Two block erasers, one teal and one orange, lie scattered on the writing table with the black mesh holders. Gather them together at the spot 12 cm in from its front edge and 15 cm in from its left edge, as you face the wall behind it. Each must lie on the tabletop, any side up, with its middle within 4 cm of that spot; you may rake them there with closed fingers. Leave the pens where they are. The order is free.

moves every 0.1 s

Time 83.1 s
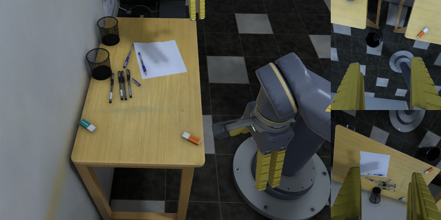C552 R525633463500600500525500403110e549586545 L551641327500600500475500597110e623591280

R500500500500500500497
R500503494500496500500
R500507486500491500492
R500511478500486500500
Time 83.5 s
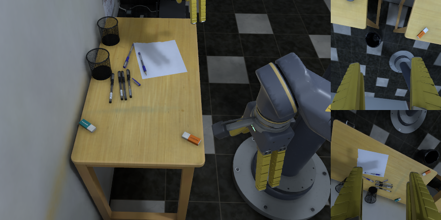C552 R525635459500600500534500406102e547588542 L551641327500600500475500597110e623591280

R500514474500483500494
R500515471500481500500
R500515471500481500495
R500515471500481501500e492521473
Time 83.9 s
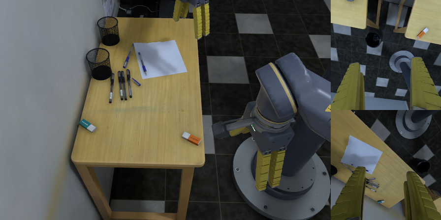C552 R525641448501600500556500417093e543594531 L551641327500600500475500597110e623591280

R500514471500482501494e494522472
R500515471500481500500
R499515471500481500495
R500515471499481500500
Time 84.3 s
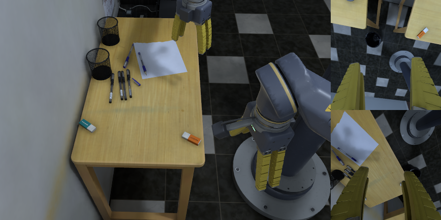C552 R525647435501600501577500436083e540603518 L551641327500600500475500597110e623591280

R500514471499482501494
R500515472500482501500
R500515471500481501494e501521471
R500514471499481500500e503522470
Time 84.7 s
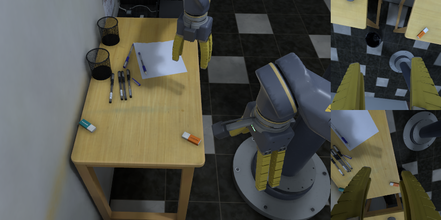C552 R525655421500600500593500464072e540611506 L551641327500600500475500597110e623591280

R500515472500481500495e504520471
R500515471500481501500
R500515471500481501494
R500514471499482500500
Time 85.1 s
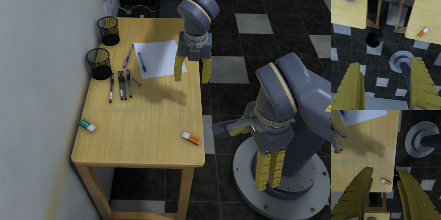C552 R525660410500600501599500489063e541618493 L551641327500600500475500597110e623591280

R500515471499482500494
R500515471500481501500e510519469
R500515471500481501494
R500514471499482501500
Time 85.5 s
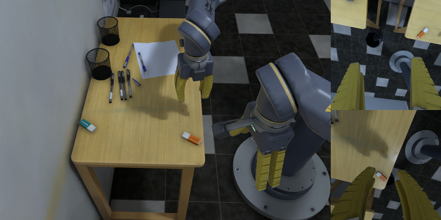C552 R525668396501600500598499520053e545626479 L551641327500600500475500597110e623591280

R500514472499481501495
R500515473500481501500
R500515474500482501496
R500516477499482501500e514513475
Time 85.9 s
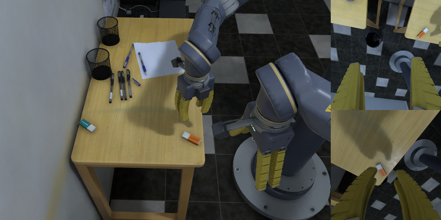C552 R525674384501600501588499547047e550630466 L551641327500600500475500597110e623591280

R500517480499481501496e515513478
R500518483499481501500
R500518486500481501500
R500518490500481501500
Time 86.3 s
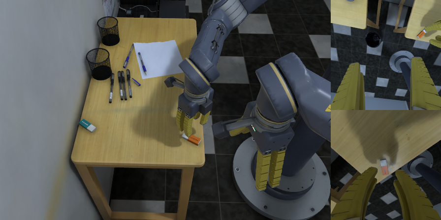C552 R525682377501600501571499571044e555634457 L551641327500600500475500597110e623591280

R500519492499481501500
R499517495499484501500
R500514497500487500500
R500509499500492500500
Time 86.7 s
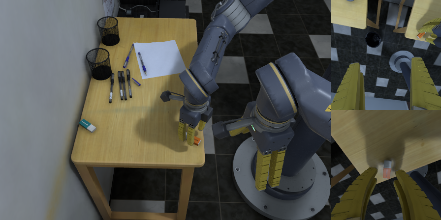C552 R525688375501600500555499584044e558636454 L551641327500600500475500597110e623591280

hold
hold
hold
R500501500
R501509501
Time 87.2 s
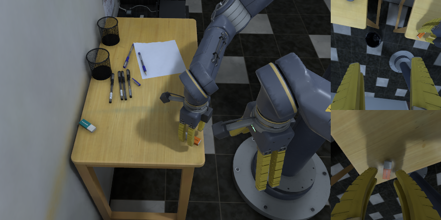C552 R525689375500600500553500585044e558637455 L551641327500600500475500597110e623591280

R501516501
R500518501
R500515501500500500472
R501510501
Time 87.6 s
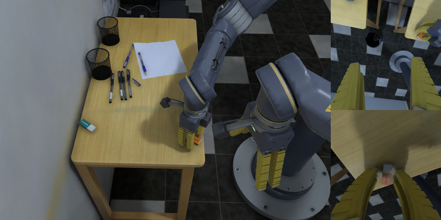C552 R525696376500600500553499585044e560639454 L551641327500600500475500597110e623591280

R500504500
hold
R500500500
hold
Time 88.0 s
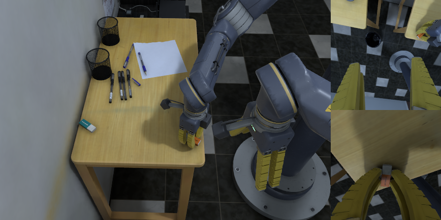C552 R525697376500600500553500585021e560639454 L551641327500600500475500597110e623591280

hold
hold
R500499500
R499492500
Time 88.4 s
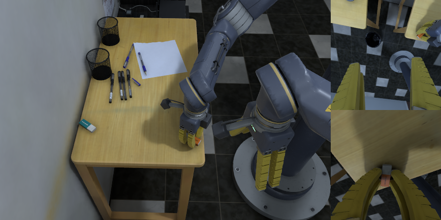C552 R525697376500600500553499585021e560639454 L551641327500600500475500597110e623591280

R498485501
R496483502
R495487503
R496493502500500500500
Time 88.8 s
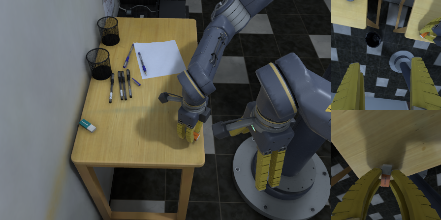C552 R523691377500600500553500585021e558637455 L551641327500600500475500597110e623591280

hold
hold
R495499502500495500500
R489499506500490500500
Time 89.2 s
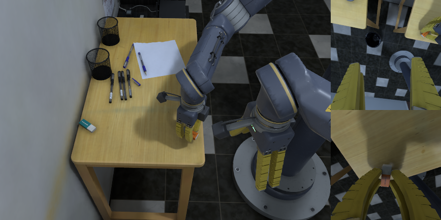C552 R522690377500600500548500588021e557637456 L551641327500600500475500597110e623591280

R484499509500486500500
R482499510500484500500
R481499510500484500500
R481499510500483500500
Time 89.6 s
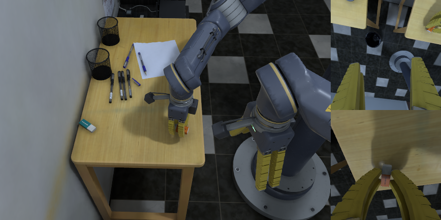C552 R515690381500600500529499596021e555634457 L551641327500600500475500597110e623591280

R481499510499483500500
R481499510499483501500
R481500510500483501500
R482502510500484500500
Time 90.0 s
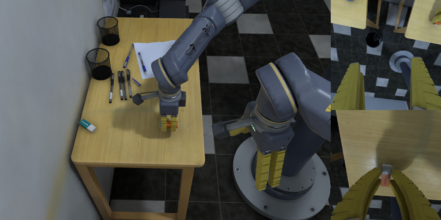C552 R507690385500600500503500600021e552631459 L551641327500600500475500597110e623591280

R487510507500487500500
R492518505500491501500
R497517502500495501500
R499512500500498500510
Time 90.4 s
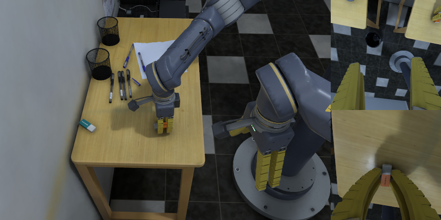C552 R503696388500600500489500599021e552631458 L551641327500600500475500597110e623591280

R500506499500500500509
R501503499
hold
hold
hold
